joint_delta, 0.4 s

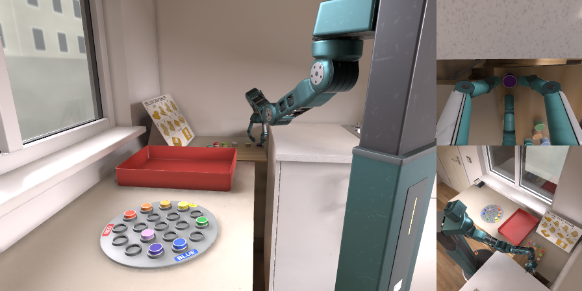R joints 19 56 52 -32 -83 -129, 632 -250 870, 0 0 -100, -29 96 0, 37, tips 0 -27 153, 23 13 153, -23 13 152. Torso joints 584. Base. Camera -394 735 1239, 79 -55 -27, -58 -82 -1

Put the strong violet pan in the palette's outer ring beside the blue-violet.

R500488484498524515501t500501500i500500500m500500500 B500500500
